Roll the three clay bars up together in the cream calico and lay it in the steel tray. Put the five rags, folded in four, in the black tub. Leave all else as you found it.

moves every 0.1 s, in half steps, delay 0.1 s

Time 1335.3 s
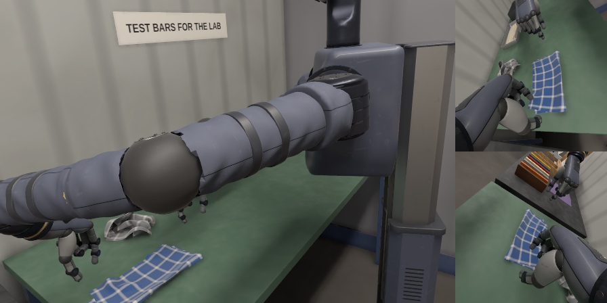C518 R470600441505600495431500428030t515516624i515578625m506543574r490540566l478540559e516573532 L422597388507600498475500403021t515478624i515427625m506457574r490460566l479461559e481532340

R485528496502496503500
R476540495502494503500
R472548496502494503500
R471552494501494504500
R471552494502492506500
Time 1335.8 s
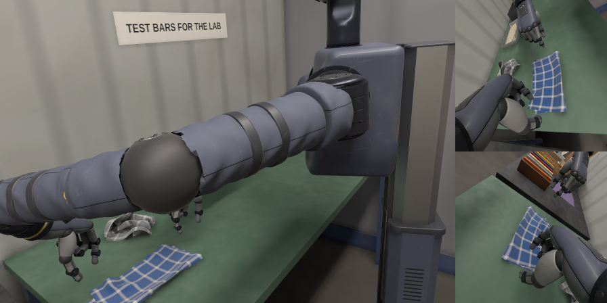C518 R466608440503600497433500425030t515516624i515578625m506543574r490540566l478540559e517575530 L422597388507600498475500403021t515478624i515427625m506457574r490460566l479461559e481532340

R472550496502492506500
R476548495501494504500
R482542496
R488534497500498503500
R494526499
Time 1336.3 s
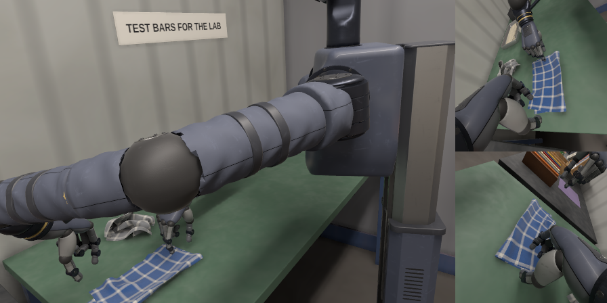C518 R459622439500600498438499422030t515516624i515578625m506543574r490540566l478540559e517578526 L422597388507600498475500403021t515478624i515427625m506457574r490460566l479461559e481532340

R498520501501500502500
R500514500
R500510500
hold
R501506502
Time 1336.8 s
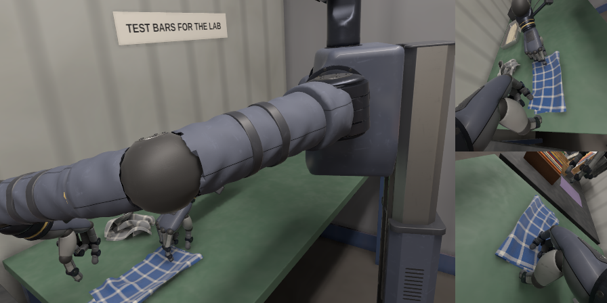C518 R458626438499600498438498421030t515515624i515577625m506543574r490540566l478540559e518579524 L422597388507600498475500403021t515478624i515427625m506457574r490460566l479461559e481532340

Rt501504501i500497501
Rt501505500i500496500
R500506500i500496500
Rt501505500i500495500
Rt500505500
Ri500495500
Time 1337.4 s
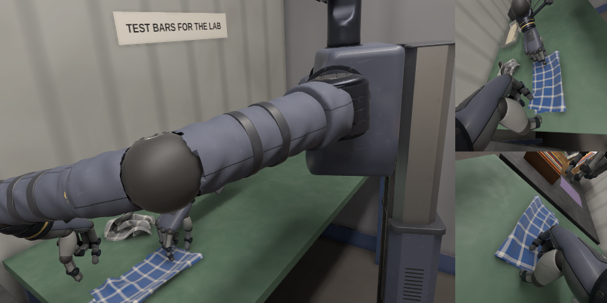C518 R458626438499600498438498421026t515518624i515574625m506543574r490540566l478540559e518579524 L423597388507600498475500403021t515478624i515427625m506457574r490460566l479461559e481532340

Rt500505500i500494500
Rt500505500i500494500
Rt500505500i500494500
Rt500505500i500493500
Rt500505500i500493500
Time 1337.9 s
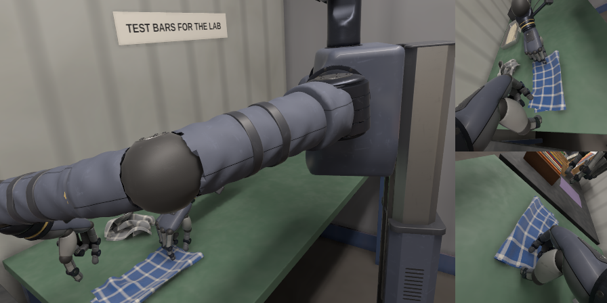C518 R458626438498600498438497421018t515523625i515569626m506543574r490540566l478540559e518579524 L423597388507600498475500403021t515478624i515427625m506457574r490460566l479461559e481532340

Rt500505500i501493500
Rt500505500i501492500
Rt500505500i501491499
Rt500505500i501491499
Rt500506500i501491499
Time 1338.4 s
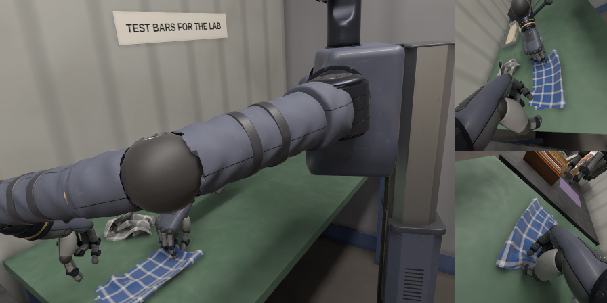C518 R457626438498600498438497421007t515530625i515560626m506543574r490540566l478540559e518579524 L423597388507600498475500403021t515478624i515427625m506457574r490460566l479461559e481532340

Rt500506499i501493499
Rt500506499i501492498
Rt500507499i501494498
hold
Rt500505499i501496499
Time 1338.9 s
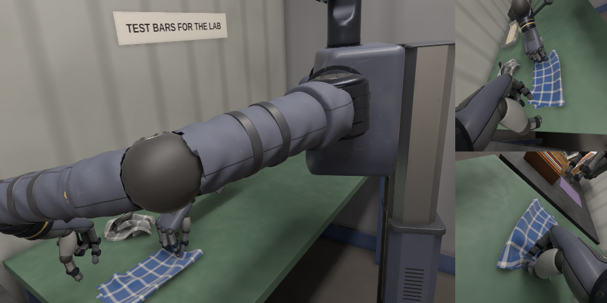C518 R458626438498600498438498421000t515534625i516553626m506543574r490540566l478540559e518579524 L423597388507600498475500403021t515478624i515427625m506457574r490460566l479461559e481532340

Rt501509497i502491497m500500498r500500498l501500499
Rt501514495i502486495m500500497r500500497l501500497
Ri502486495m500500497r500500497
Rm500500497r500500497l501500498
Rm500500497r500500497l500500498
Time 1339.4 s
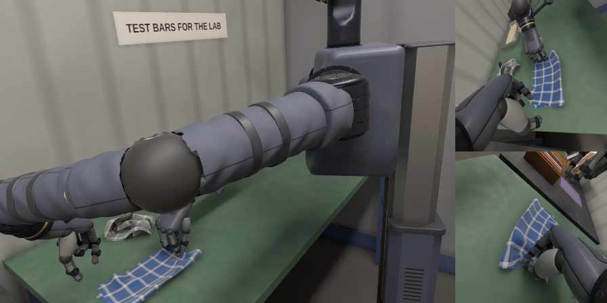C518 R458626438498600498438498421000t515535625i517551626m506543571r490540563l479540556e518579524 L423597388507600498475500403021t515478624i515427625m506457574r490460566l479461559e481532340

R499506498m500500497r500500497l500500498
R498506497m500500497r500500497l500500498
R498506497m500500497r500501497l500501498
R496506495m500500497l500501498
R495506494m500500497r500501498l500501498
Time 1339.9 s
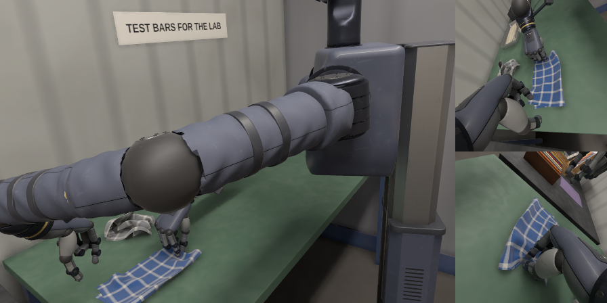C518 R457626438499600499438498421000t515535625i517551625m506543566r490541559l478540553e517579524 L423597388507600498475500403021t515478624i515427625m506457574r490460566l479461559e481532340

R495506494m500501498r500501498l500501498
R495506494m500501498
R495506494m500501499r500501499
R494506495
R496506495r499501499
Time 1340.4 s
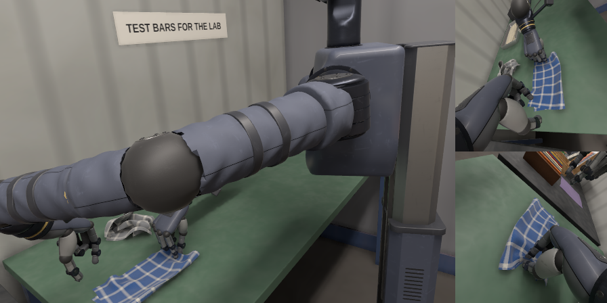C518 R456626436499600499438498421000t515535625i517551625m506545563r490542557l478542551e516579522 L423597388507600498475500403021t515478624i515427625m506457574r490460566l479461559e481532340

R496506495
R496506495
R498506497
R498506497
hold
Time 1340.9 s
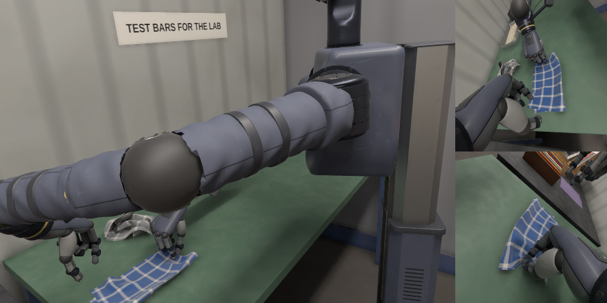C518 R455626435499600499438498421000t515535625i517551625m506545563r489543556l478542551e515579520 L423597388507600498475500403021t515478624i515427625m506457574r490460566l479461559e481532340

hold
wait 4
R500498500
R499488498t501513496i502489496
R498478497
R498470497
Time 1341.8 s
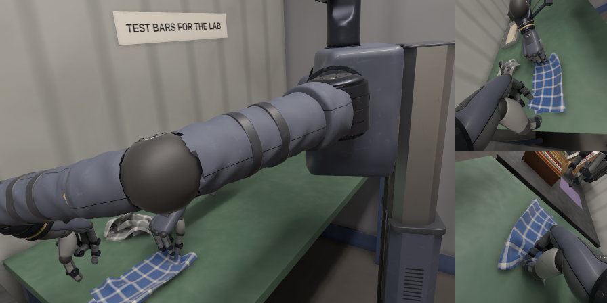C518 R454625434499600499438498421000t515535625i517551625m506545563r489543556l478542551e515578520 L422597388507600498475500403021t515478624i515427625m506457574r490460566l479461559e481532340

R495462494
R490454490498502501500e480478497
R486448485
R485446484498504501500
R486452485
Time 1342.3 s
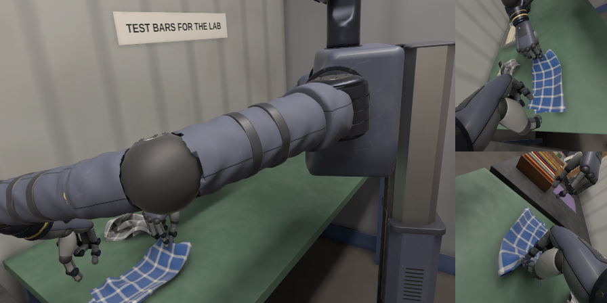C518 R452613431498600498437497422000t515535625i517551625m506545563r489543556l478542551e511574519 L422597388507600498475500403021t515478624i515427625m506457574r490460566l479461559e481532340

R490464490500504500500
R494478495
hold
hold
hold
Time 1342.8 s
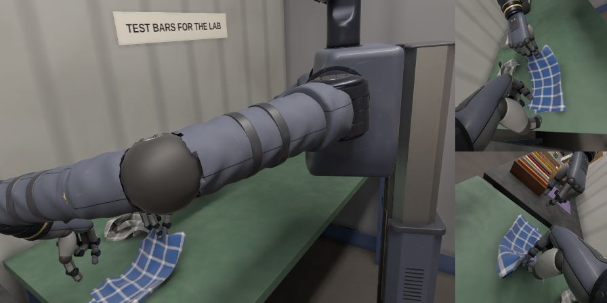C518 R450606429498600498436497424000t515535625i517551625m506545563r489543556l478542551e508570517 L422597388507600498475500403021t515478624i515427625m506457574r490460566l479461559e481532340

hold
hold
hold
hold
hold
R500500500
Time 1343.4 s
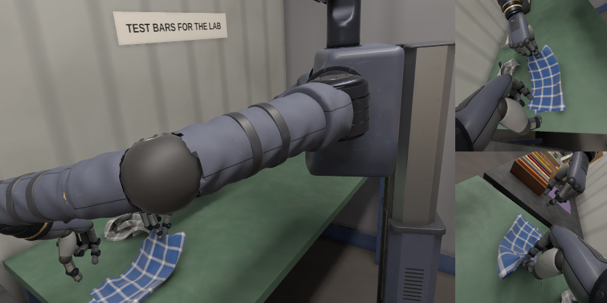C518 R450607430498600498436497424000t515535625i517551625m506545563r489543556l478542551e508570517 L422597388507600498475500403021t515478624i515427625m506457574r490460566l479461559e481532340

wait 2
R496488498498502501500
R491472494498504501500
R484458489500506500500
R482452486500508500500
R482444486498508501500
R482442489498510501500e479462488
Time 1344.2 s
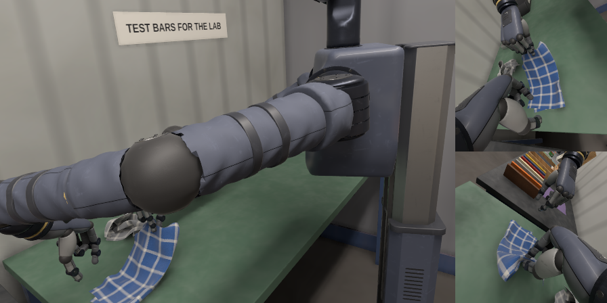C518 R447599427498600497432496427000t515535625i517551625m506545563r489543556l478542551e505567514 L422597388507600498475500403021t515478624i515427625m506457574r490460566l479461559e481532340

R481440492498512501500e475446496
R483442498500512503500e474440502
R489442506500512503500e478438511
R494442512498512501500e486450515
R497440522498514501500
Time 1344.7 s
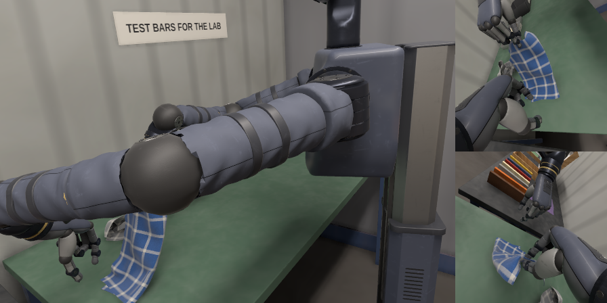C518 R442583426495600496425494434000t515535625i517551625m506545563r489543556l478542551e499553514 L422597388507600498475500403021t515478624i515427625m506457574r490460566l479461559e481532340

R501438532498516501500
R504436539498518501500
R506438545498520501500
R509442548500520503500
R510446553500520503500
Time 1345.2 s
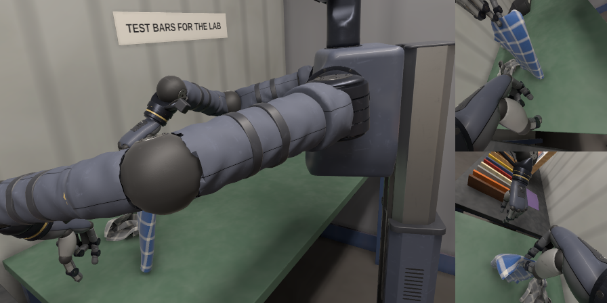C518 R443566435493600495416492447000t514535624i517551625m506545563r489543556l478542551e499545520 L422597388507600498475500403021t515478624i515427625m506457574r490460566l479461559e481532340

R511454554500520503500
R512464556498520501500
R512474559498520501500
R511480562500520500500e514486539
R514484565501520502500e518488544
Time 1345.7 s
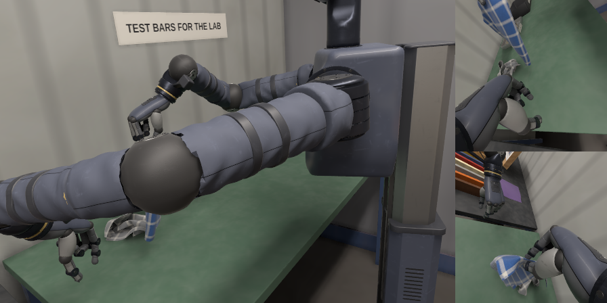C518 R446555450490599495407489464000t514535624i517551625m506545563r489543556l478542551e501541530 L422597388507600498475500403021t515478624i515427625m506457574r490460566l479461559e481532340

R516486571501520502500e522492546
R519488578500522500500
R521488584500522500500
R521492589500520500500
R523492590500520500500
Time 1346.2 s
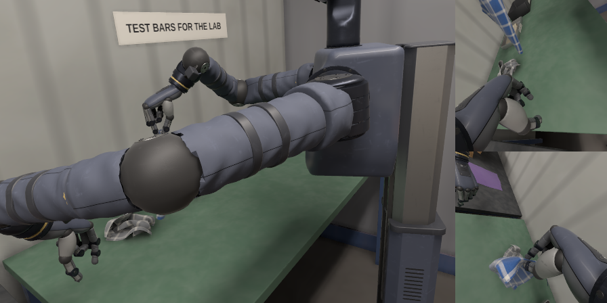C518 R450551470488599498402488483000t514535624i517551625m506545563r489543556l478542551e508540544 L422597388507600498475500403021t515478624i515427625m506457574r490460566l479461559e481532340

R525492594500522500500
R526490595500522500500
R528492594502522499500e554492555
R528492594502522499500e558490554
R528492594501524502500e560492550
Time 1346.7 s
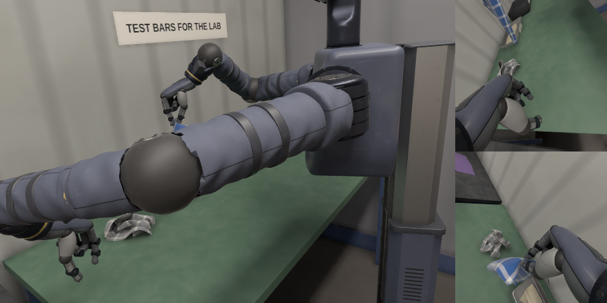C518 R457549495487599500401487503000t513535624i517551625m506545563r489543556l478542551e522540559 L422597388507600498475500403021t515478624i515427625m506457574r490460566l479461559e481532340

R529494593501524502500
R530492590500522500500
R527490587500522500500
R528490584503524500500
R528490581503524500500
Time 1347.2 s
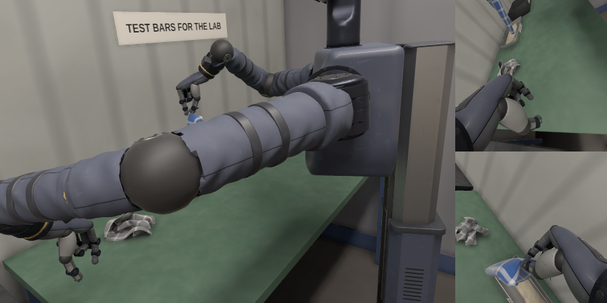C518 R465547520486599503404486524000t513535624i517551625m506545563r489543556l478542551e539538571 L422597388507600498475500403021t515478624i515427625m506457574r490460566l479461559e481532340

R526488581501524502500
R526488581501526502500
R527488582501526502500
R527488582501526502500t503512497
R519490558500518500500
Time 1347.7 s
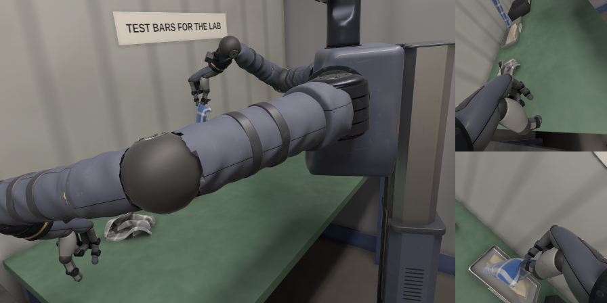C518 R472544543486599507412484546000t513535624i517551625m506545563r489543556l478542551e554536577 L422597388507600498475500403021t515478624i515427625m506457574r490460566l479461559e481532340

hold
R501500502
hold
hold
hold
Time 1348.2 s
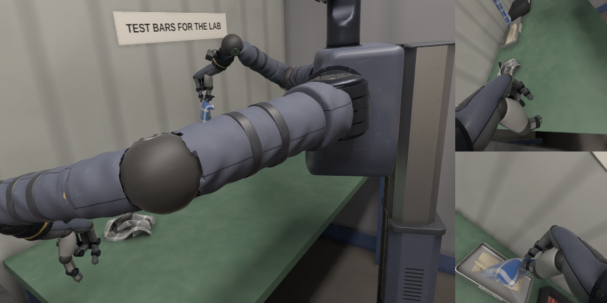C518 R474543550487599508416484553000t512536624i517551626m506545563r489543556l478542551e558535579 L422597388507600498475500403021t515478624i515427625m506457574r490460566l479461559e481532340

hold
R511494534501512502500
R522490566501522502500e543486510
R530488580501526502500e550482510
R533488580501526502500
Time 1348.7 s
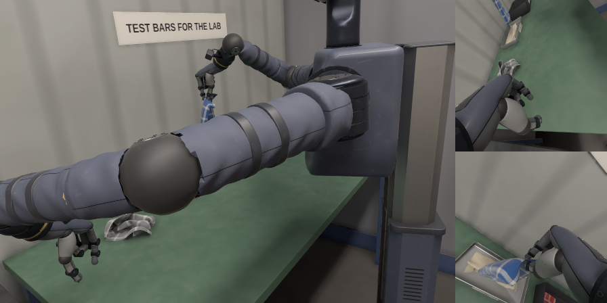C518 R477542557487599510421484559000t512536624i517551625m506545563r489543556l478542551e563534580 L422597388507600498475500403021t515478624i515427625m506457574r490460566l479461559e481532340

R530488577502526503500
R531490574504528502500
R533492570503528500500
R536492568503526500500
R538494567503526500500
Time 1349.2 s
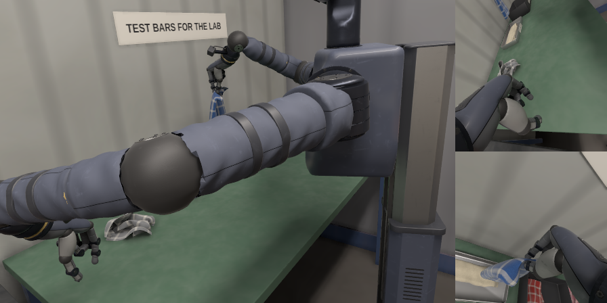C518 R485539578488598515439481577000t512536624i517551625m506545563r489543556l478542551e574531581 L422597388507600498475500403021t515478624i515427625m506457574r490460566l479461559e481532340

R541494564504528502500
R541496562504528502500
R543496560504528502500
R544498559504528502500
R544498559506528501500
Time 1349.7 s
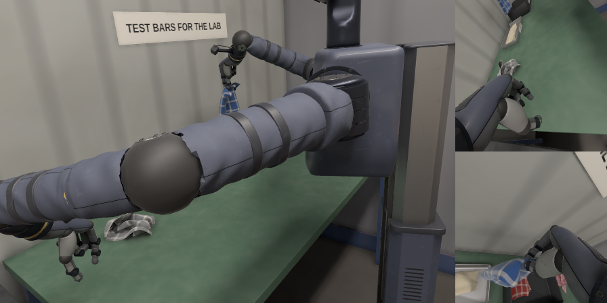C518 R497538596491598520460478589000t512536624i517551625m506545563r489543556l478542551e583529581 L422597388507600498475500403021t515478624i515427625m506457574r490460566l479461559e481532340

R544498559506530501500t504512497
R544498559506530501500
R542498556507528502500
R544498555508528501500
R542498553507530500500i502488495
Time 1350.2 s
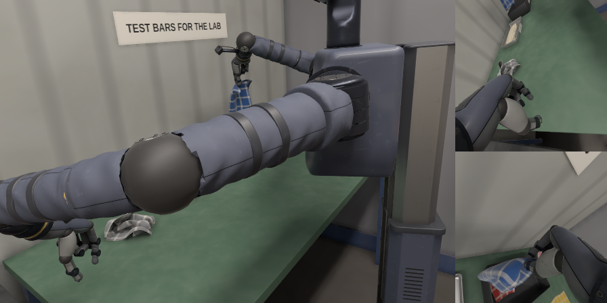C518 R509537612496596526486473595000t511536625i517551625m506545563r489543556l478542551e590527580 L422597388507600498475500403021t515478624i515427625m506457574r490460566l479461559e481532340

R541498554507530500500
R538500551506528498500
R536500548504528499500
R535500544504528499500
R533500540504528499500
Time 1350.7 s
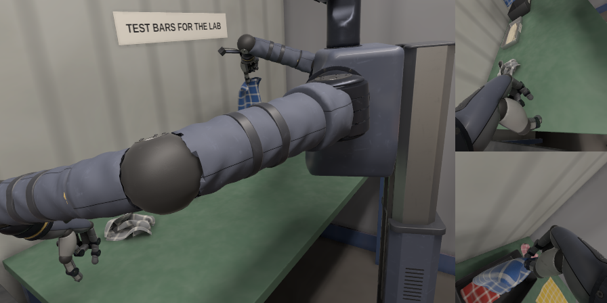C518 R520537626504595532511468594000t512537624i519551626m506545563r489543556l478542551e591527580 L422597388507600498475500403021t515478624i515427625m506457574r490460566l479461559e481532340

R532500539504528499500
R530502537504528499500
R532506536503528498500
R532508533503530498500
R533510530503530498500
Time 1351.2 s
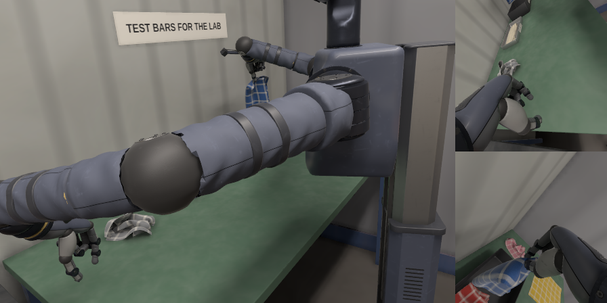C518 R529538637513594532535465587000t512537624i519551626m506545563r489543556l478542551e588529580 L422597388507600498475500403021t515478624i515427625m506457574r490460566l479461559e481532340

R533512528502528499500
R531514524502526499500e492500503
R527514522502524499500e492492503
R522514519502520499500e496488501 Le497498500
R518518514502516499500e500492503
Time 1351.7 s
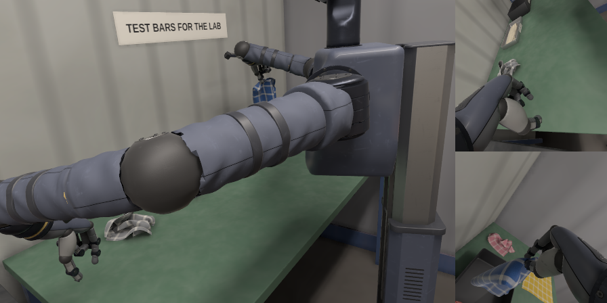C518 R538541644522593529556463574000t511537624i519551626m506545563r489543556l478542551e584529581 L422597388507600498475500403021t515478624i515427625m506457574r490460566l479461559e481531340

R516522511500512500500
R513530508498510501500
R510538507498508501500
R510544507498506501500
R509546506498506501500
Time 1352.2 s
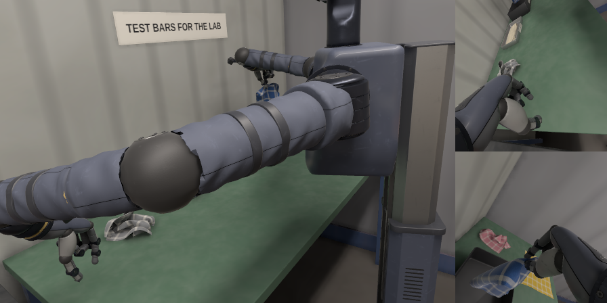C518 R542548647525593526564464568000t511537624i519551625m506545563r489543556l478542551e584528581 L422597388507600498475500403021t515478624i515427625m506457574r490460566l479461559e481531340

R508546504500506503500
R505538504498504504500
R504528502
R503514500
hold
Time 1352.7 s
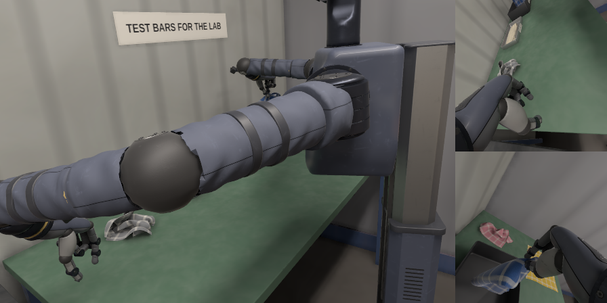C518 R544559648524594524567466565000t511537624i519551625m506545563r489543556l478542551e586530581 L422597388507600498475500403021t515478624i515427625m506457574r490460566l479461559e481531340

hold
hold
hold
hold
R500500500500502500500
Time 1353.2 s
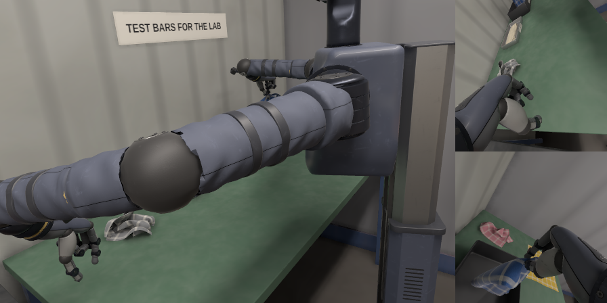C518 R544560648524594524567466566000t511537624i519551625m506545563r489543556l478542551e586530581 L422597388507600498475500403021t515478624i515427625m506457574r490460566l479461559e481531340

hold
hold
hold
hold
hold
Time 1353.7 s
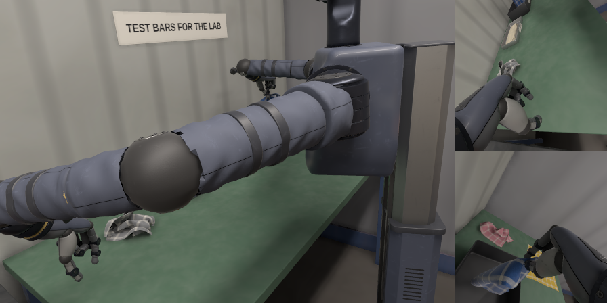C518 R544560648524594524568466565000t511537624i519551625m506545563r489543556l478542551e585530581 L422597388507600498475500403021t515478624i515427625m506457574r490460566l479461559e481531340

R496506498498496501500
R490514497497494502500i500489496
R486522498497494502500
R483524498497494502500t505510497
R486524498495494504500t505511497
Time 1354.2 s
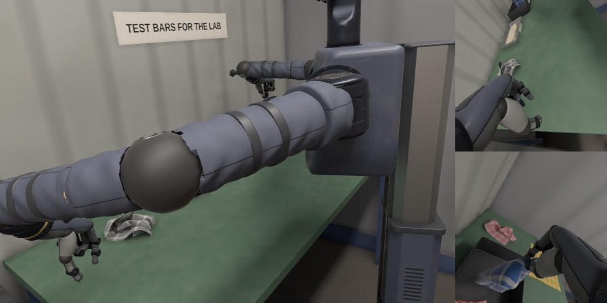C518 R542564648522595523566468568000t511537625i518550625m506545563r489543556l478542551e585530581 L422597388507600498475500403021t515478624i515427625m506457574r490460566l479461559e481531340

R492524499496494505500
R500524503498496504500
R504524505498496501500
R508522511498498501500
R509522516498498501500
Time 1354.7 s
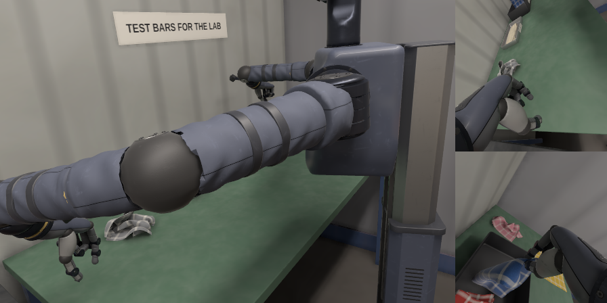C518 R541570648519596521563472572000t511536625i518550625m506545563r489543556l478542551e586531581 L422597388507600498475500403021t515478624i515427625m506457574r490460566l479461559e481531340

R514522519498498501500
R516524521498498501500
R517524522
R518524524500498503500
R518524524
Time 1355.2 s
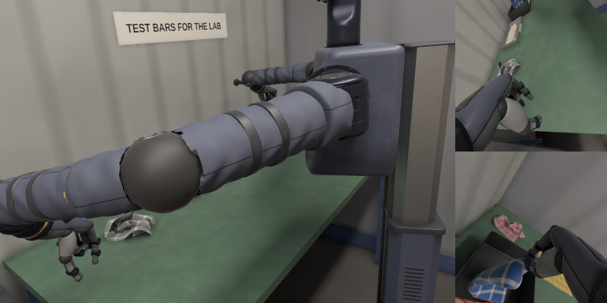C518 R544577654517596520563473573000t511536625i518550625m506545563r489543556l478542551e587531580 L422597388507600498475500403021t515478624i515427625m506457574r490460566l479461559e481531340

R518524524498498501500
R516528525
R518532527500498500500
R519536528
R523536530498496501500
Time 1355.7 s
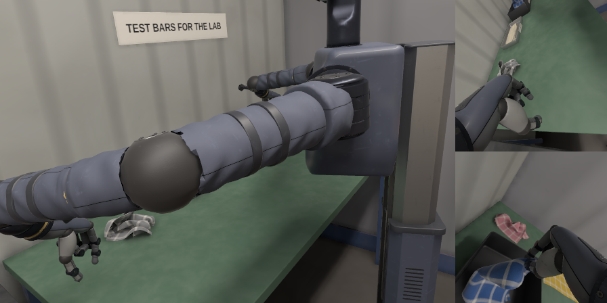C518 R549585661516597519562475574000t511536625i518550625m506545563r489543556l478542551e587532580 L422597388507600498475500403021t515478624i515427625m506457574r490460566l479461559e481531340

R523538530
R523536530501498502500
R522534529501498502500
R519530526
R516526521500498500500
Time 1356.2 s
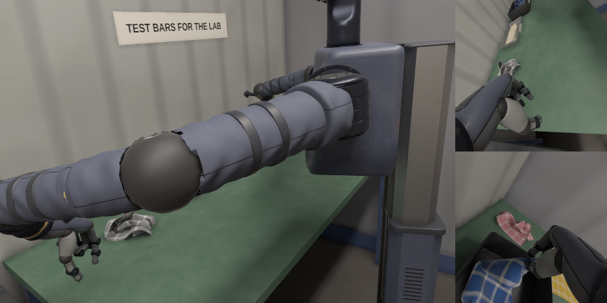C518 R555595669515597519560476576000t511536625i518550625m506545563r489543556l478542551e584535580 L422597388507600498475500403021t515478624i515427625m506457574r490460566l479461559e481531340

R512518516e488500501
R506510508e491498502
hold
hold
hold
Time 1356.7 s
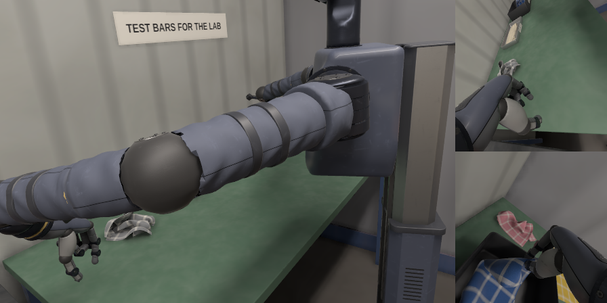C518 R557598672515597519560476577000t511536625i518550625m506545563r489543556l478542551e582536581 L422597388507600498475500403021t515478624i515427625m506457574r490460566l479461559e481532340

hold
hold
R495506494502504499500
R486514485503506498500
R480520480505508496500
R480522477505510496500
